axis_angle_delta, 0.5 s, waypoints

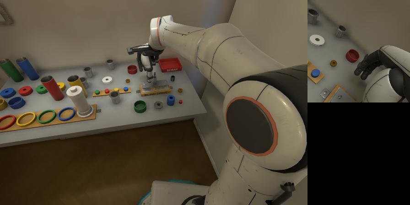R 622 263 100, 1 1 -100, 90 44 1, 74, tips 22 19 177, 34 113 178, 9 114 178, -14 57 94, -30 55 85. Base. Camera 19 165 556, 66 6 -74, 10 -100 0

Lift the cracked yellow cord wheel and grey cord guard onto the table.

position: -1.4 -4.5 -1.9; rotation: -0.04 0.01 -1.00 9.9; gripper: 7.4; thumb: 0.0 0.0 0.0; index: 0.0 0.0 0.0; middle: 0.0 0.0 0.0; ring: 0.0 0.0 0.0; little: 0.0 0.0 -0.1
base: 0.0 0.0 0.0
